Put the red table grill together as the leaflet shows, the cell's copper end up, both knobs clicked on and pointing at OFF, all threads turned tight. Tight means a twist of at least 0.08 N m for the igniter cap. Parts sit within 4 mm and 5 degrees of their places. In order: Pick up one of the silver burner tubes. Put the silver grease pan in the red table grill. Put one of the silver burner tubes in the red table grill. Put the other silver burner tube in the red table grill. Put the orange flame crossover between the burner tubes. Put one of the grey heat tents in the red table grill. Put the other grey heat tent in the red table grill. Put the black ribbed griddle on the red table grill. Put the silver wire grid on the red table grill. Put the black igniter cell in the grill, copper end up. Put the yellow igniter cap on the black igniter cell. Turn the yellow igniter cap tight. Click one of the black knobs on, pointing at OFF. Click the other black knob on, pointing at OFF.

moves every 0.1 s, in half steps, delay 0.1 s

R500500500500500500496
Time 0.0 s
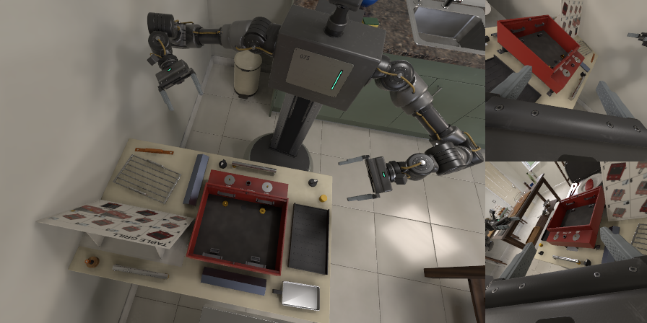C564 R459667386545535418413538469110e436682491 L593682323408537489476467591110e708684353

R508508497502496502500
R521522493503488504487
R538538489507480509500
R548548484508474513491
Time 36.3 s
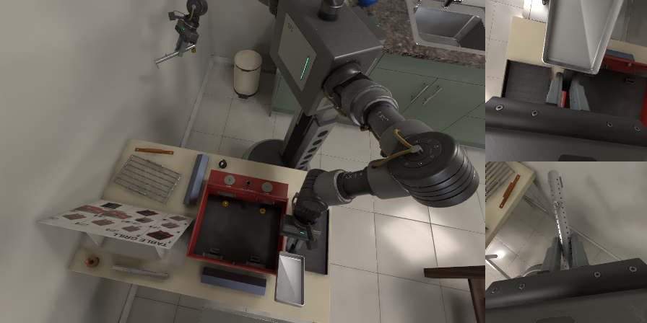C564 R433698481453581465440500580018e479640564 L550703273483585451405500533013e595590290

L485502540487564508500e651580484
L473514537489564509500e640594493
L457530539489568511500e615602496
L438542543488568513500
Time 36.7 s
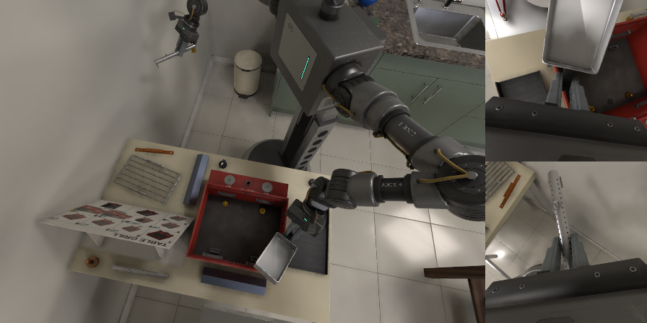C564 R433698481453581465440500580018e479640564 L547704281457580457429500571013e621607288

L419546550490562513500
L408544563495550507500
L406532577500534502500
L413518584502520496500
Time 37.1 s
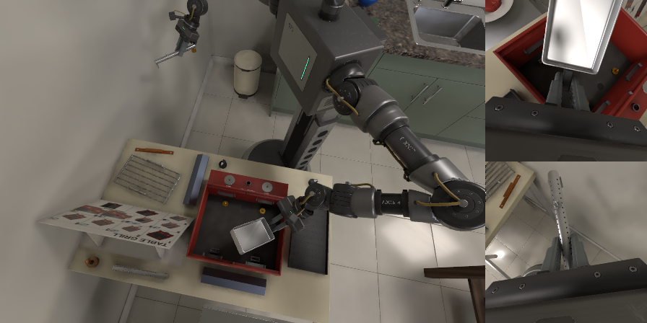C564 R433697481453581465440500580018e479640564 L531713292439575474462500592013e622631284

L423506583503512494500e421664486
L430500580501508494500e382648491
L432498574501504494500
L442500565501502492500
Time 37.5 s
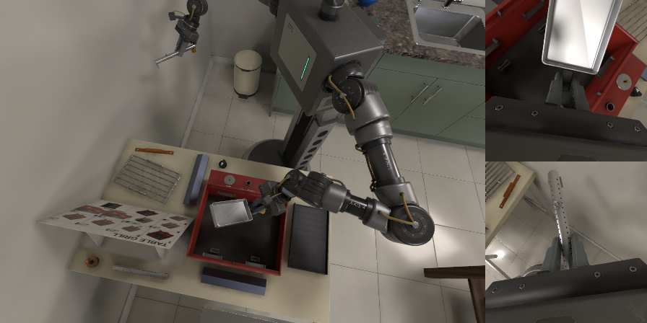C564 R433697481453581465440499580018e479640564 L516715309439577481470499595013e602660282

L451500554501502492500e363528503
L459502551501502492500e375478499
L464500550501502494500e383444498
L469502557503500492500e374426505
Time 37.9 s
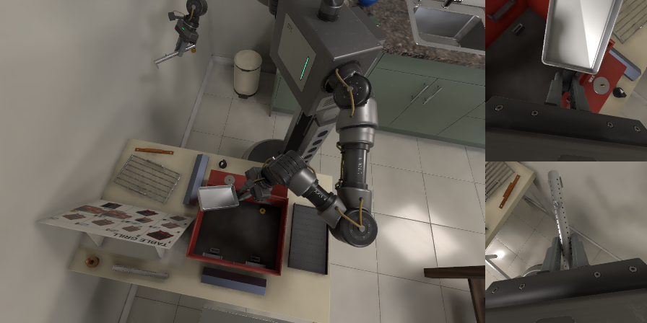C564 R433698481453581465440500580018e479640564 L506715320443580483472500596013e576660283

L476504564503498490500e363416515
L482506566503498488500e359412535
L484508566501498488500e361424547
L495514586504494484500e339422581
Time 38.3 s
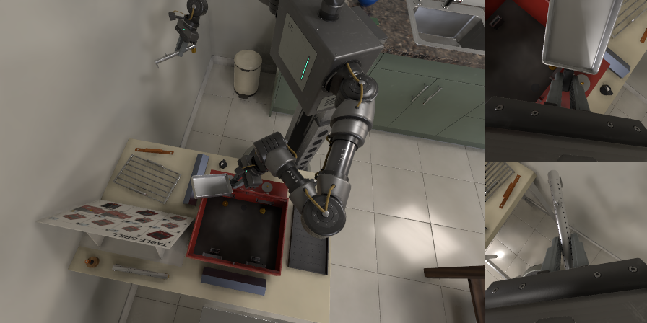C564 R433698481453581465440500580018e479640564 L501716333448584485471500596013e549644288

L512518610507490479500e315410626
L530522629509488473500e312398668
L542526634510484471500e339406694
L545524639512482471500e378434688
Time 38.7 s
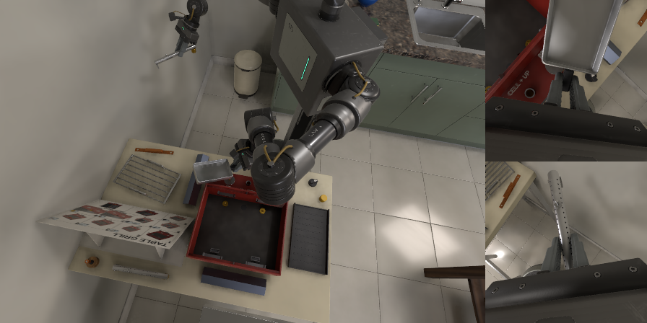C564 R433698481453581466440499580018e479640564 L504720354462591486464500593013e515626318

L551532639514480469500e413478663
L553536627515474474500e441520632
L551544611515464478500e457540601
L544552582512452485500
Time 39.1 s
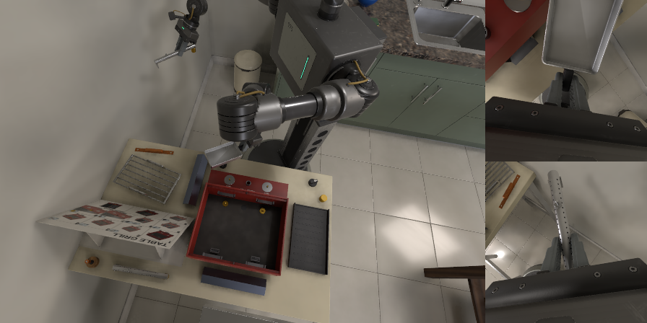C564 R433698481453581465440500580018e479640564 L513727380481598488450501586013e501626347

L539560555507438491500
L537568527502428496500
L533568506500424502500
L529564494498428504500
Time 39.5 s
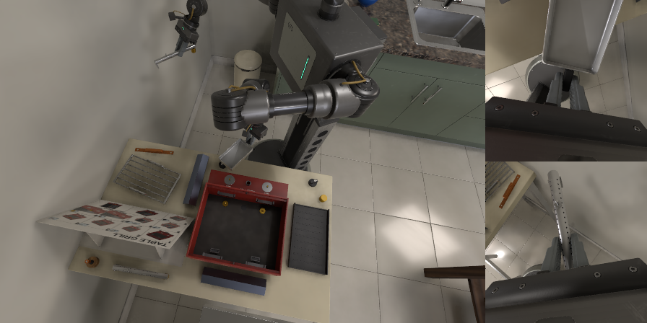C564 R433698481453581465440500580018e479640564 L521739389493599487418501557013e498640356

L524554489498438504500
L517546492498452502500
L513538496498468502500
L506526497498484500500
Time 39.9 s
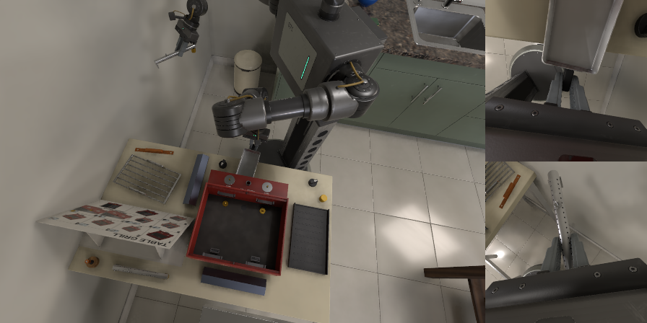C564 R433698481453581465440500580018e479640564 L525750388497599483402500521013e499650357

hold
hold
hold
L501502490500500502500e500498500
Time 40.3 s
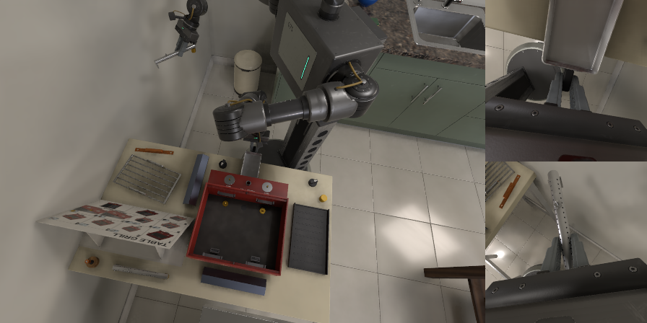C564 R433698481453581465440500580018e479640564 L525752387498598483401501516013e499651357

L502506480
L499506472
L498502469
L496502463
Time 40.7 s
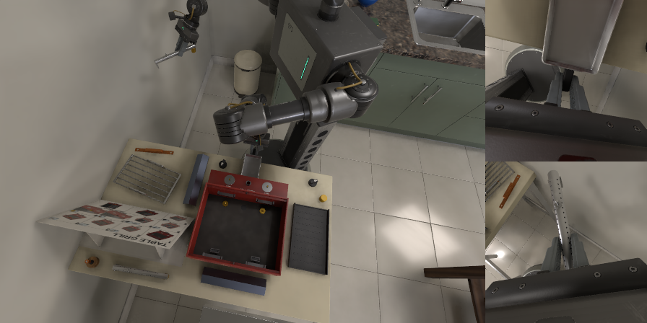C564 R433698481453581465440500580018e479640564 L525753383497598483401500516013e500651352

L495500459
L492500451
L489498442
L490500436e534504418
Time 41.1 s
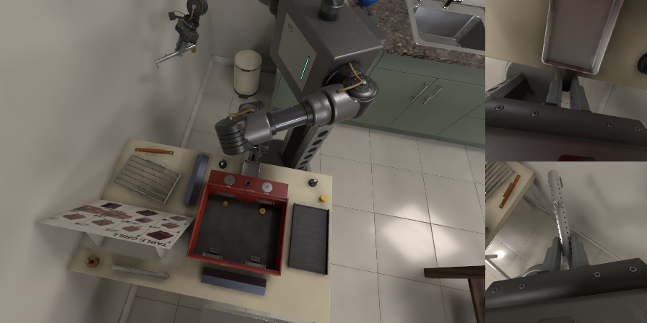C564 R433698481453581465440500580018e479640564 L524753374497598483401500516013e503650341

L490500434e541508410
L492500435e543502417
L490498436e539490428
L491500442e540496434
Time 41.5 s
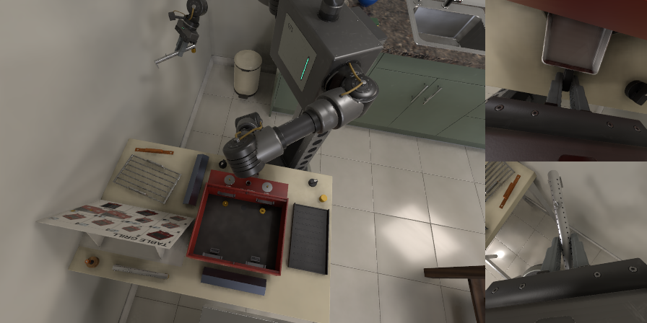C564 R433697481453581465440500580018e479640564 L522753361497599483401500516013e511650324

L492500449e544506435
L493500459
L496500467
L497502475
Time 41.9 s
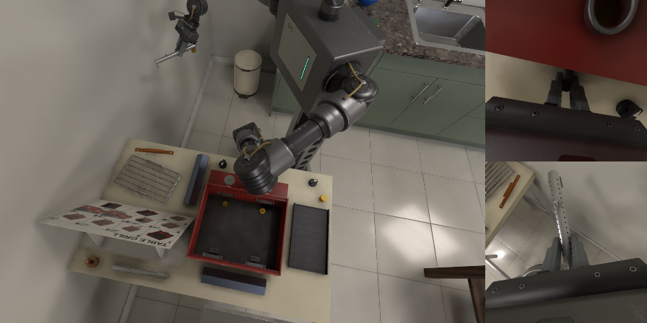C564 R433697481453581465440500580018e479640564 L520754352497599483401500516013e519651314

L497502479
hold
hold
hold
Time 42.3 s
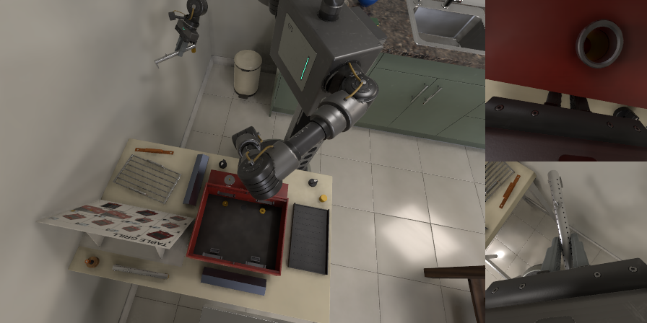C564 R433698481453581465440500580018e479640564 L520754350497598483401500516013e520650312

L502500500500502500525
hold
hold
hold
hold
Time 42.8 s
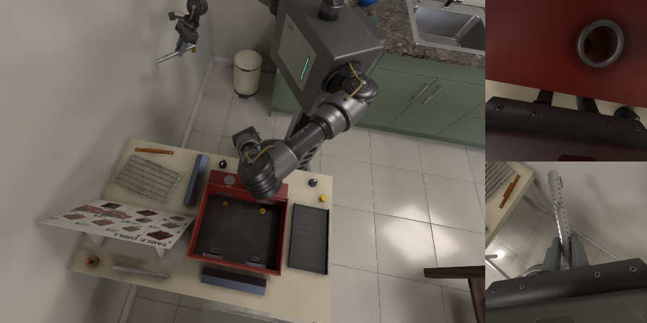C564 R433698481453581465440500580018e479640564 L520754350497598482401500517038e520651312

hold
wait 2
R506494481 L500480498
R513490459 L500456498
R521484428500502500500e436490434 L498428498
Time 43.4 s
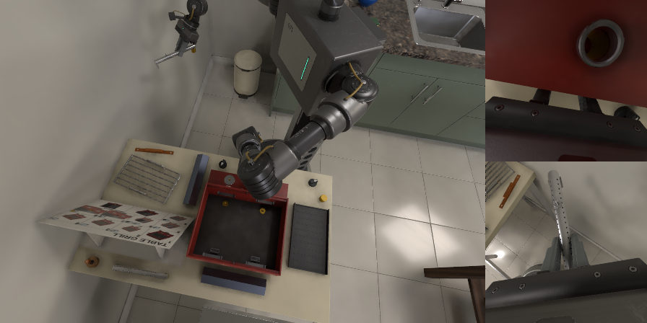C564 R433697479453581465440500580018e476641561 L520752350497598483401500517038e520647311

R526480406e419472405 L498410498
R531476383500502500500e403438369 L491398491500502500500
R536474371500502500500e409402340 L484394482498504500500
R539472368500504500500e427376322 L474392467496512501500
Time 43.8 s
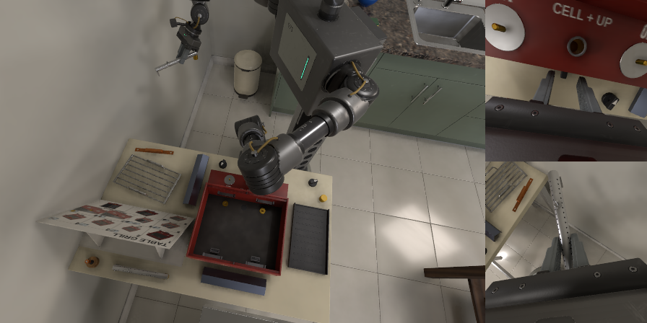C564 R438694460452581466441500581018e459630538 L519734349496598483402499518038e521630310

R541470366e453366309 L463388455492522503500e536386484
R541470366500504500500e480370304 L452384446485538504500e541372495
R539470368e508382309 L447384443481550506500e548380500
R538472370500502500500e524412322 L446388445479560509500e560402489
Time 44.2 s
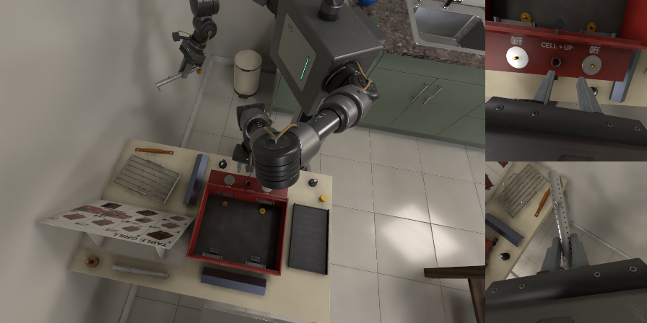C564 R446688433451581467444500583018e453605500 L511711340490597477407499536038e529607308

R539470368500502500500e532440337 L446392449476568513500
R541470366500502500500e537464351 L449402453478572517500
R539472366500502500500e545472365 L455412460479572520500
R539472366500502500500e562462371 L458418467483572522500
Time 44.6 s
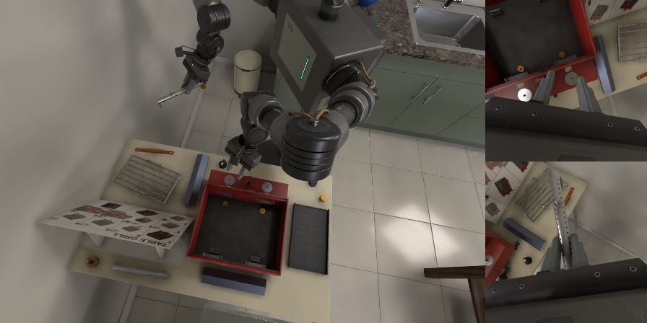C564 R453683407451581468445499584018e460595470 L500691330469591473433499574038e545595301

R538472370498502500500e567468381 L461424471485570524500
R534474385498502502500 L469434476489562523500
R530478405498502502500 L476446483492552519500
R518484434 L481460492494538513500e574546459
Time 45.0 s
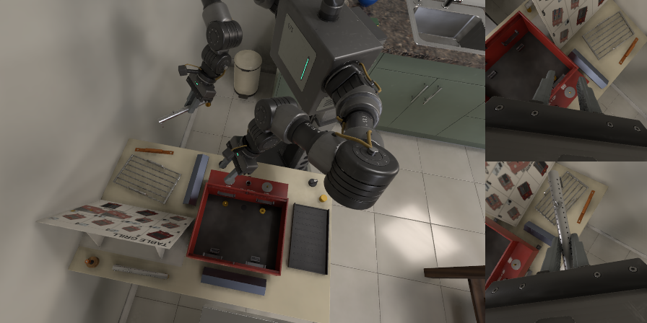C564 R460678383450581469447499585018e472591449 L493677324446583484471500596038e566600289

R511490457 L484472496497526510500e552536472
R504494480 L490486501499514506500
L496494501
hold
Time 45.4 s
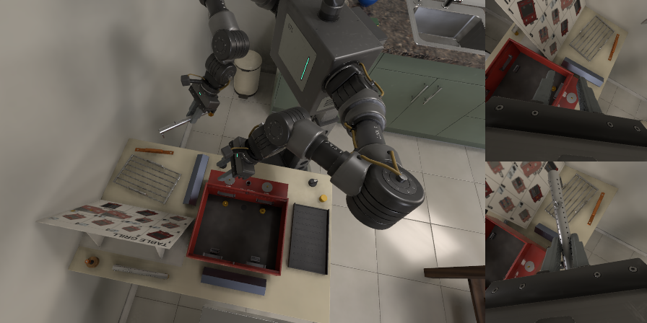C564 R462676374450581469447500585018e475592445 L491672323439579492487500599038e573605285

hold
hold
B503500501
B511500503
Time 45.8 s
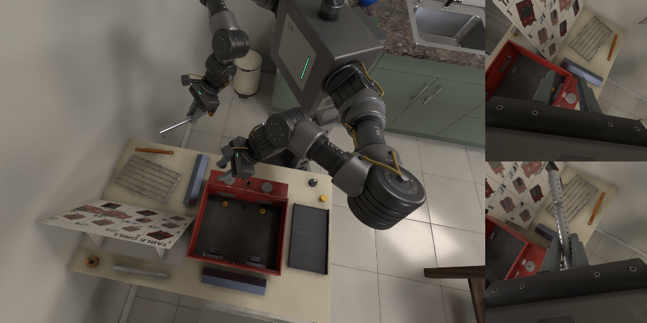C564 R462676375450581469447500585018e475592444 L491672323439579492487500599038e573605285

R498500500 B522500507
B534500510
B545501513
B553501516
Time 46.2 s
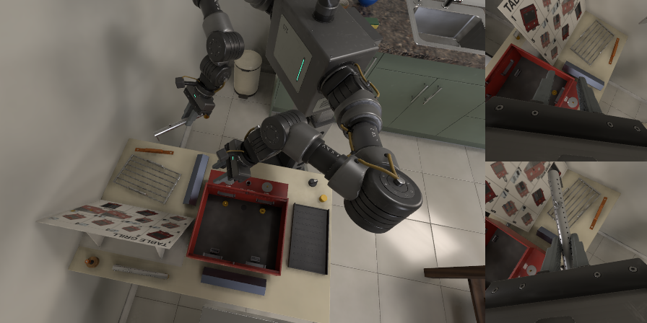C564 R455676368450580468445500584018e462592436 L484671318439578491485500599038e565605280

B560501518
B565501519
B566501520
L502500500 B568501520
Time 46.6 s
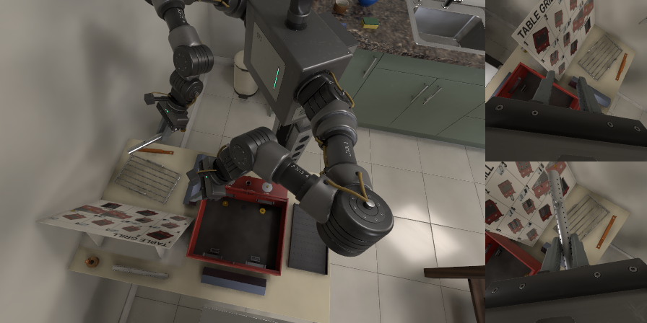C564 R434676351452581465441500580018e439592419 L467672302440579487480500598038e550605269

B566501520
R500500498 B561501519
R502498500 B554501517
L504498502 B545501513
